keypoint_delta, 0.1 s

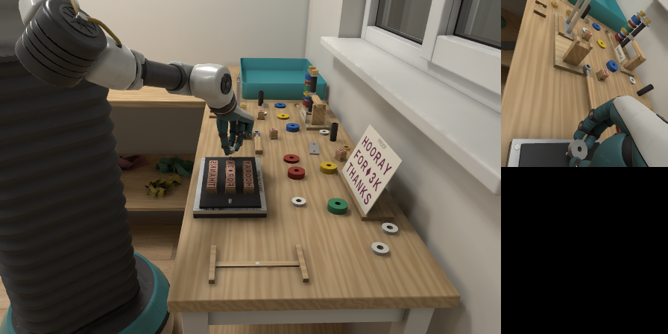R -42 411 893, 0 100 0, 46 0 89, 17, tips 15 29 125, 24 62 126, 6 60 125, -10 43 56, -22 42 51. Base. Camera 473, 1 46 89, 100 -2 0

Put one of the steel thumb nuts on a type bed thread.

R500502500507501513494501486t502511497i499491497m500498499r500500500l501499501 B500500500
